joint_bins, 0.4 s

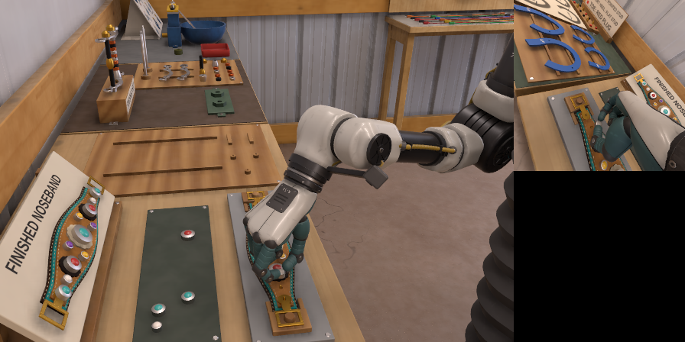R joints -2 11 110 16 -69 -8, 438 -257 38, 3 0 -100, 98 20 3, 3, tips 18 33 106, 19 58 108, 6 45 65, -10 42 57, -22 42 52. Torso joints 435. Base. Camera 749 207 498, -45 -77 -46, -86 51 0

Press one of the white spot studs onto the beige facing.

127 126 117 127 139 124 0 128 128 128 128 128 128 128 128 128 128 128 128 128 128 128 128 128 128 128
